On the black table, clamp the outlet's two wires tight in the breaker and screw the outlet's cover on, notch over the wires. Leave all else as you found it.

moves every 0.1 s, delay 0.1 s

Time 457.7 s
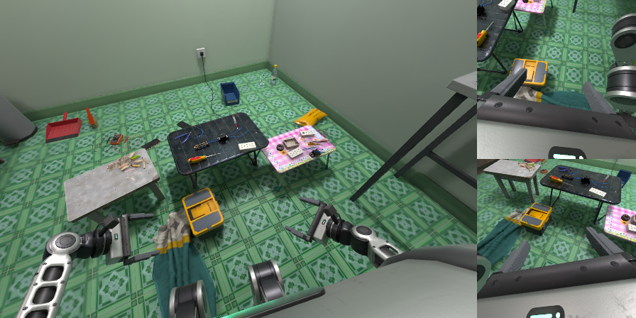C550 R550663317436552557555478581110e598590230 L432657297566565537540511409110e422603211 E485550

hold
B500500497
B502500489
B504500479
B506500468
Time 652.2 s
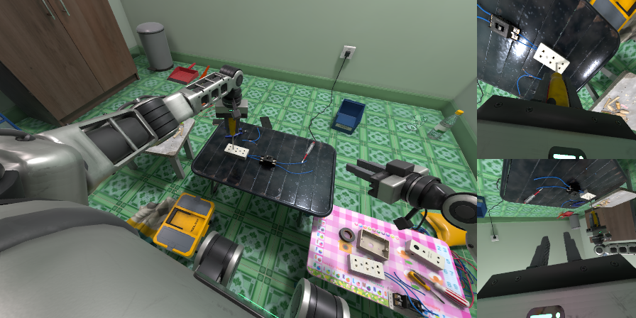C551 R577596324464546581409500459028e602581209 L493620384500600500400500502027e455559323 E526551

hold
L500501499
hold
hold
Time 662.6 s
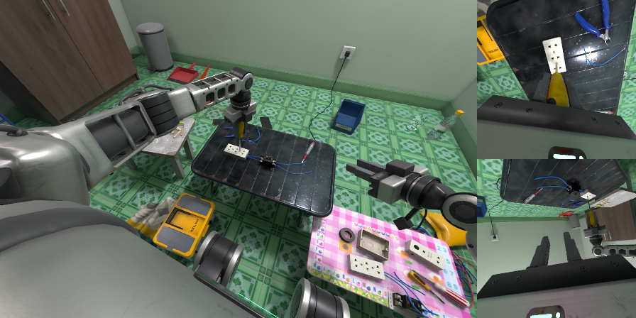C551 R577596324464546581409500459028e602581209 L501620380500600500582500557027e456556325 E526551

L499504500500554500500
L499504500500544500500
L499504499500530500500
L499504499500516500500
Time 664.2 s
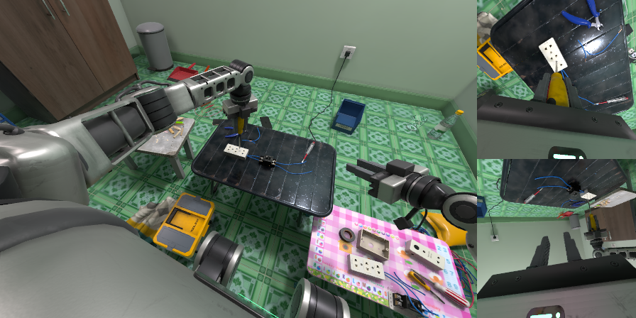C551 R577596324464546581409500459028e603581209 L501616380500600500584501554027e455554325 E526551

L500499500500444500500
L500500499500444500500
L500500500500444500500
L499500500500444500500
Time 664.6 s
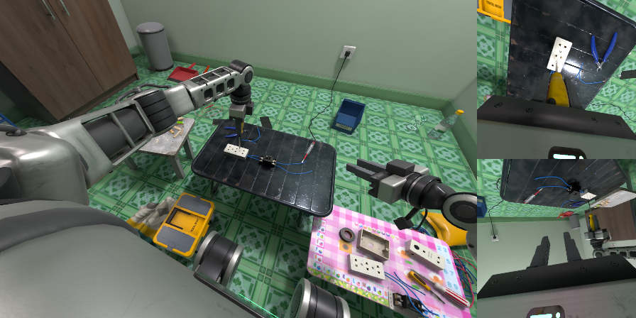C551 R577595324464546581409500459028e603581209 L500616380500600500514500599027e455555325 E526551

L500500500500445501500
L500500500500445501500
L500500500500444500500e500502499
L500500500500444500500
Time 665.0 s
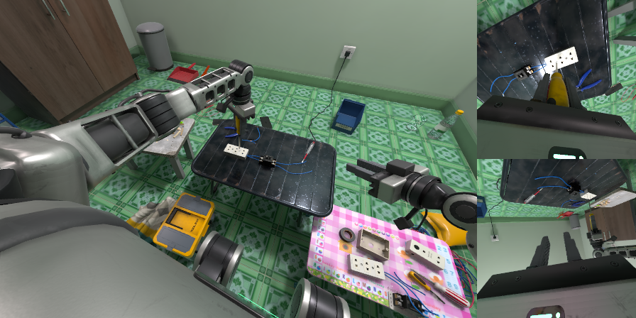C551 R577595324464546581409500459028e603581209 L500616380500600500443500582027e456557324 E526551

L500499500500444500500
L500500499500444500500
L500500500500444500500
L500500500500444500500
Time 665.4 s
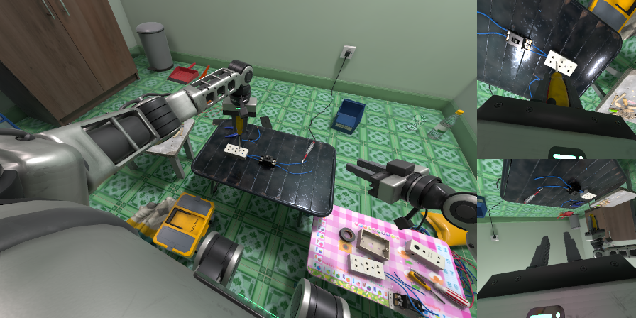C551 R577595324464546581409500459028e603581209 L500616380500600500400500500027e456559323 E526551

L499500500500444501500
L500500500500444501500e502502498
L500501500501444500500
L500501500501446500500
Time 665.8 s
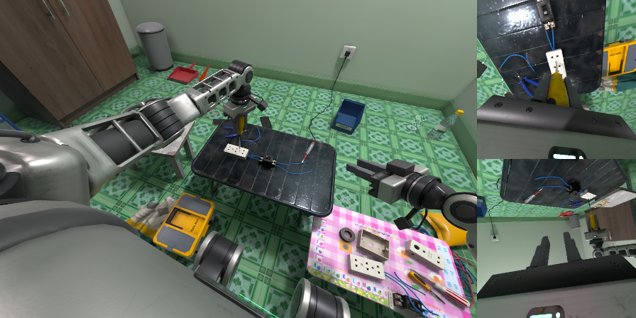C551 R577595324464546581409500459028e603581209 L500616380500600500435500424027e458561322 E526551

L500501500500456500500
L500501500500468500500
L500501500500483500500
L500500500500495500500
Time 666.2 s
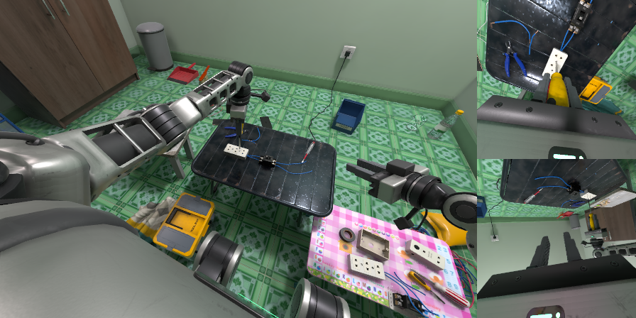C551 R577595324464546581409500459028e603581209 L500616380500600500488500401027e459563321 E526551

hold
hold
L500500500500500500500
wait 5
L500503500500499500500
L500506500
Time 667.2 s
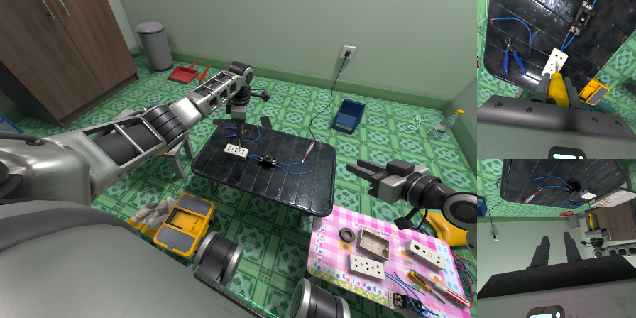C551 R577595324464546581409500459028e603581209 L500616380500600500490500401027e459563321 E526551

L500506500
L500504501
L500503500
L500502500
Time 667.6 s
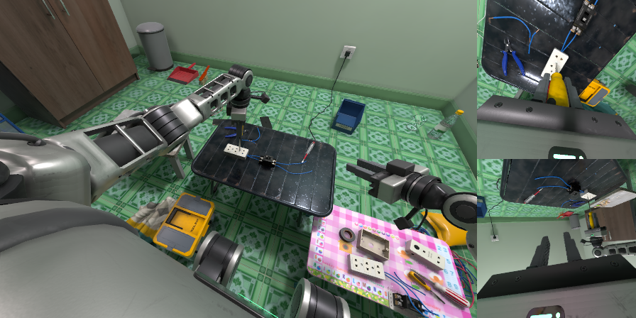C551 R577595324464546581409500459028e603581209 L500619380500600500491500400027e460563321 E526551

hold
L500501500
hold
L500501499
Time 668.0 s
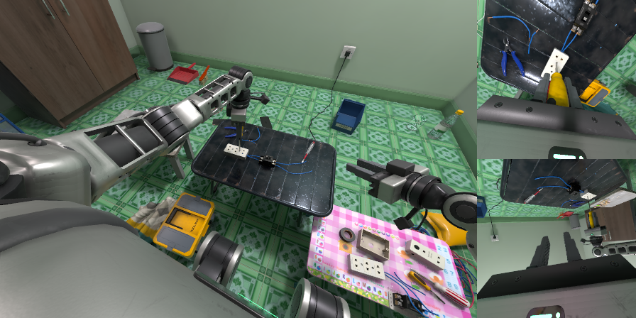C551 R577595324464546581409500459028e603581209 L500620380500600500491500400027e460563321 E526551

hold
L500501500
hold
hold
L500502499500514500500
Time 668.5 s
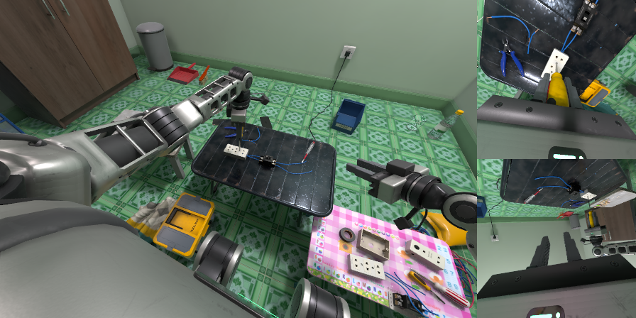C551 R577595324464546581409500459028e603581209 L500620380500600500491500400027e460563320 E526551

L500504499500530500500
L499504499500543500500
L499504499500553500500e494495503
L499504499499557500500
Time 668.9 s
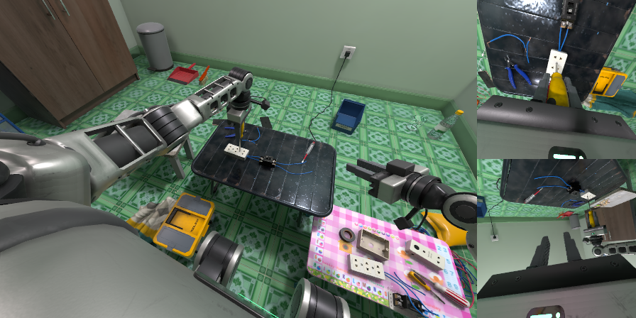C551 R577595324464546581409500459028e603581209 L500620380500600501452501412027e459563321 E526551

L499504499499557501500
L499504498499557501500
L499504498499557500500
L498504499499558500500
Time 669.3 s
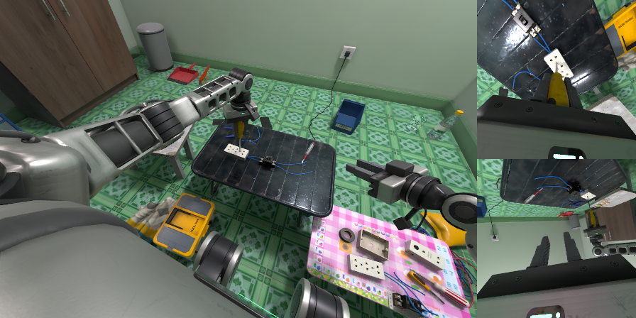C551 R577596324464546581409500459028e602581209 L501621380500600501402500479027e458561322 E526551

L499504499499558501500
L499504499500557501500
L498504498500557501500
L498504499499557501500
